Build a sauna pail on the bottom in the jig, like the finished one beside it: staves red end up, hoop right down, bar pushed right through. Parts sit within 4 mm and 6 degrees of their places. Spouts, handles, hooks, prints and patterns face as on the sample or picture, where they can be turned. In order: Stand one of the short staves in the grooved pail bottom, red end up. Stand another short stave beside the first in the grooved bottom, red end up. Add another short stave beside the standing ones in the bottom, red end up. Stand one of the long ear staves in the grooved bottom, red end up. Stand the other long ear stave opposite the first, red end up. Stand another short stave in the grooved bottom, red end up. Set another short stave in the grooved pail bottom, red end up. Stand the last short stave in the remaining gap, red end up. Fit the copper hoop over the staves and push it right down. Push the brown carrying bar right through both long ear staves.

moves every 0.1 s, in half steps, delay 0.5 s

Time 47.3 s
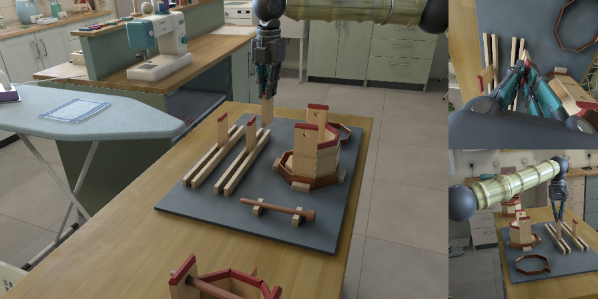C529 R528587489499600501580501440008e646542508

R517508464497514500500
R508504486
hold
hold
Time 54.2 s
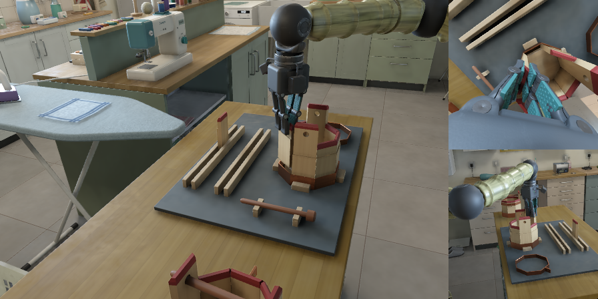C529 R533594445500600500593500536008e638544505

R500520500e504514504
R500512500
hold
hold
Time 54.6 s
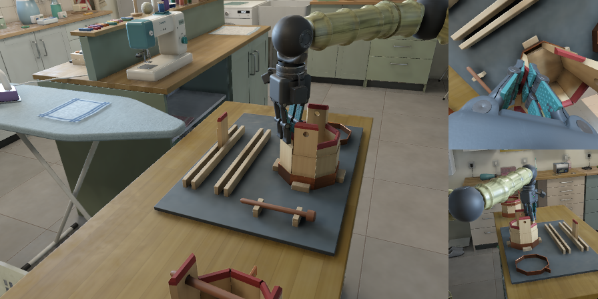C529 R534599445500600500593500536008e639545505

R500502497500500500521
hold
hold
hold
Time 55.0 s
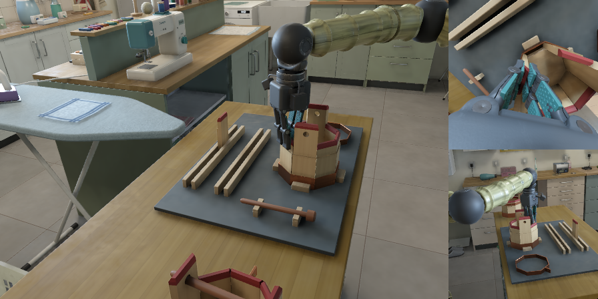C529 R534602445500600500593500536008e639547505

R499484499
R500458500
R497434503e500476497
R490418510e498474496
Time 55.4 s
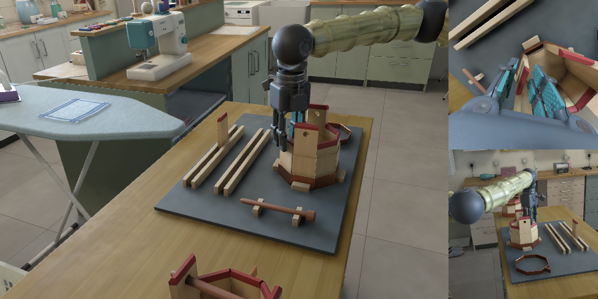C529 R534603445500600500593500536030e639547505

R472430526500508500504e491474492
R452462548500524500500e481484488
R433494566500544500500e468498484
R419518577500562500500e457504479
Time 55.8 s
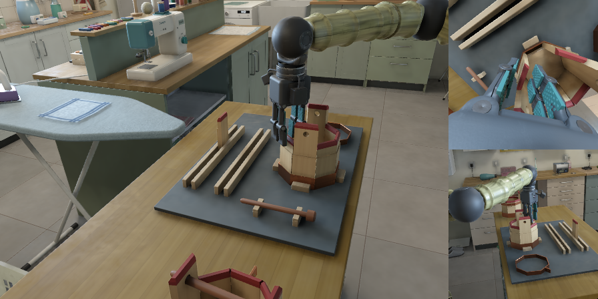C529 R534597445500600500593501536030e639545505

R412524582500570500500e453504474
R409518585503568500500e445502468
R413512586503556500500e442506465
R419516586501540501500e445508465
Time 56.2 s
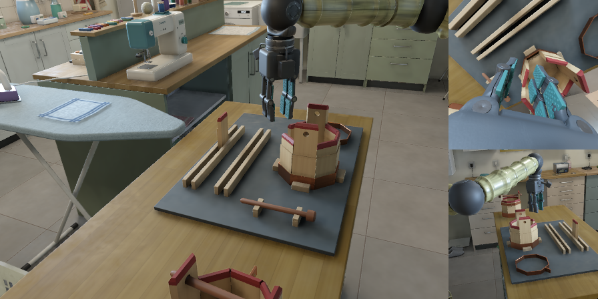C529 R526585453499600499597501524034e636541503

R431520578503526503500e454506467
R451518561503514503500e464508474
R470512535503506503500
R488504513
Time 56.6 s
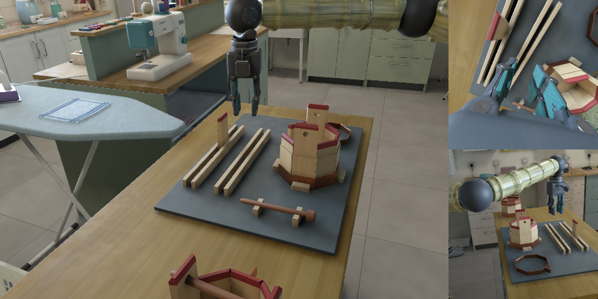C529 R507589471501600499597499476034e626541498

hold
hold
hold
R499520499
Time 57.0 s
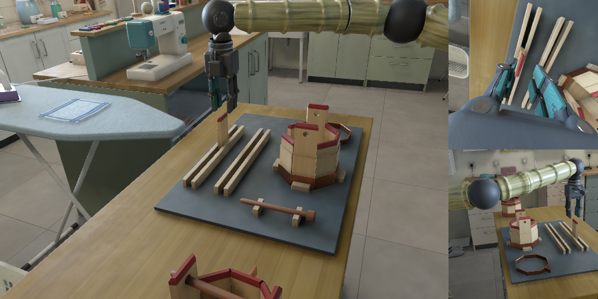C529 R494593486500600499592499460034e615543491

R499542499
R500550497
R500544497500502500466e502526504
R501526499e500516503
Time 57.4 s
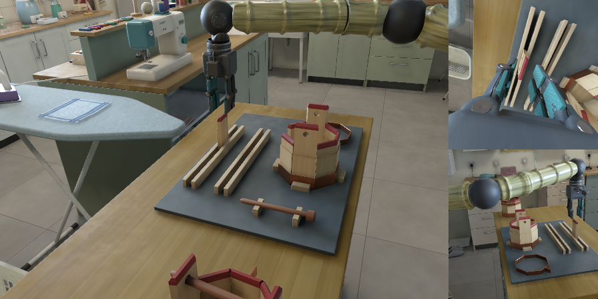C529 R494593486500600500592500460034e614543490

R501508499500500500500e501504501
Re500498500
R500494497
R499470499
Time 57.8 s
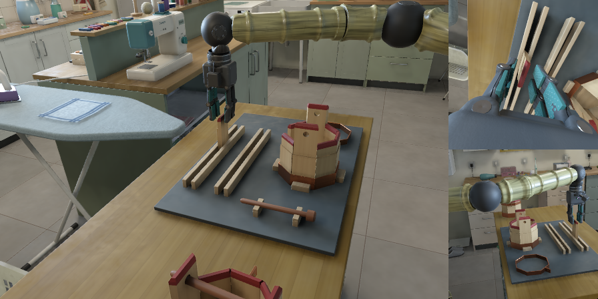C529 R493602486500600500592500460033e614546490

R501444499
R510426493e507472501
R522426482e516476509
R550446462e540480527
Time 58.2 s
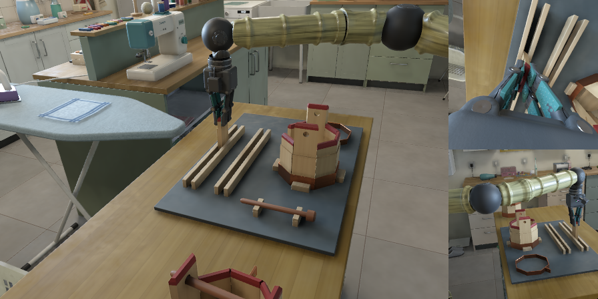C529 R494604486500600500591500459008e614548491

R578470441e562486542
R596496428e571500548
R598514422e569506543
R597524421e562506536
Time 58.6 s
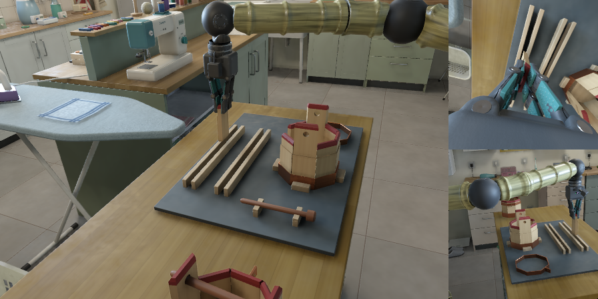C529 R495592485499600500591501459008e615543490

R590524425e556510531
R575518438e540508522
R554512457e526506513
R528506477
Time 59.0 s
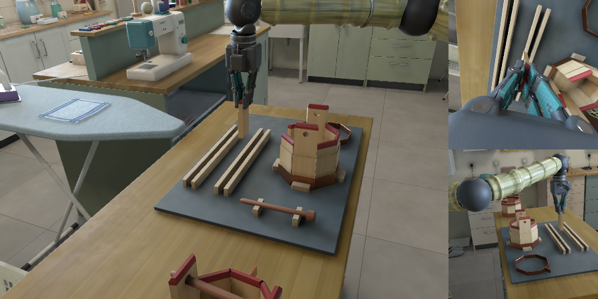C529 R511587473499600501591502459008e627541498

hold
R501502499
hold
hold
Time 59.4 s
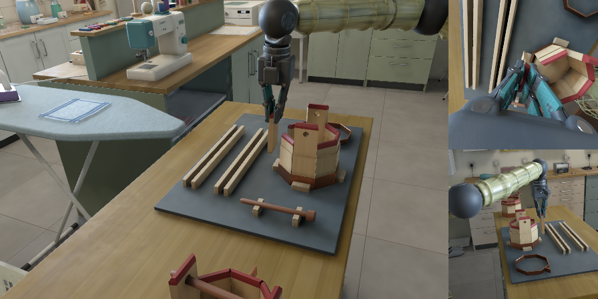C529 R529591459499600501591501459008e639542505

hold
R513506493
R522514488
R520522491
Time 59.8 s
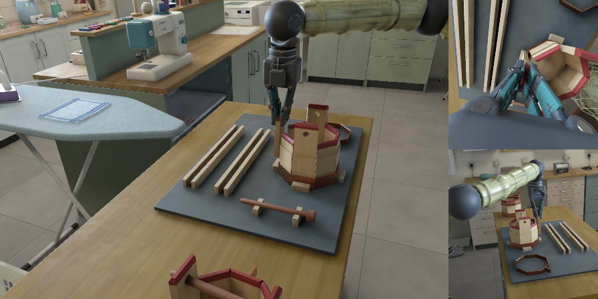C529 R531592457500600500591500459008e641543506

R511524494
R504526496
R500528497
R499526499e499516501
R500524500
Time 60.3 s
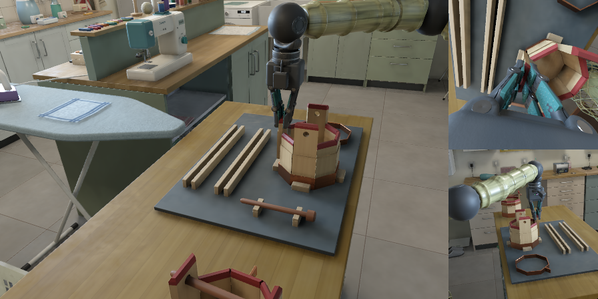C529 R533594456500600500591501459008e643543507

R501516499
hold
hold
hold
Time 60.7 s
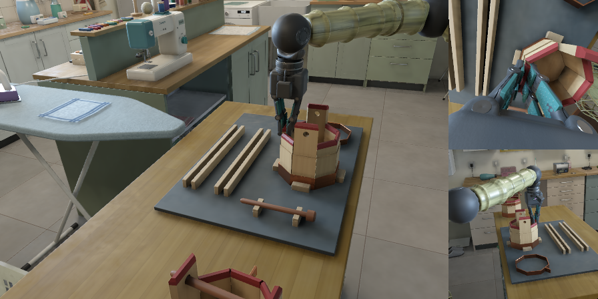C529 R535600455500600500591500459008e644545507

R499504499501500499521
hold
hold
R501498499
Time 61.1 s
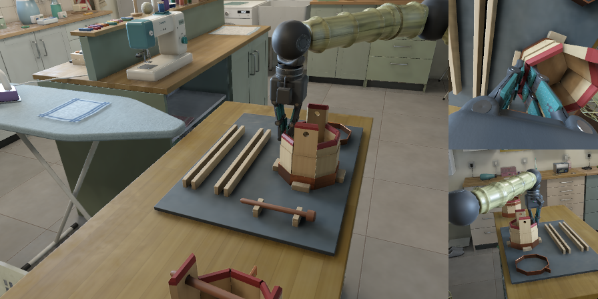C529 R535603455499600500591501459008e644546508

R501482499
R501458499
R502432504e506480500
R505414513e508474500
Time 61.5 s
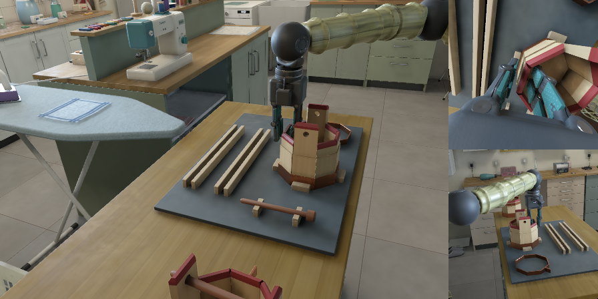C529 R535603455500600501591500459030e643546508

R511422535e518474504
R522452562e537490513
R531488587499500499492e556510522
R537518604e564520525
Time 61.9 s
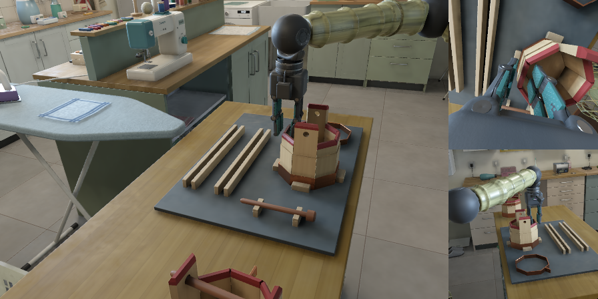C529 R535598455500600501591500459030e644545507

R541538608e570522525
R543548603e571528523
R545552601501494501500e568528521
R547554599501484501500e566530518
